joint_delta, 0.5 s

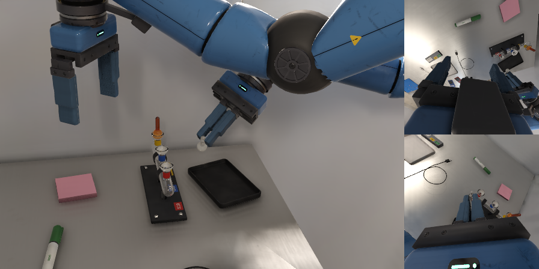R joints -9 10 88 43 -67 93, 576 8 165, 37 69 -61, 91 -16 38, 8. L joints 0 49 65 0 -114 0, 682 216 302, 0 0 -100, 0 -100 0, 94. Torso joints 830. Camera 255 813 648, 33 -81 -48, -92 -40 3

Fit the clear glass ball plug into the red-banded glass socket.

R485465470625651577498
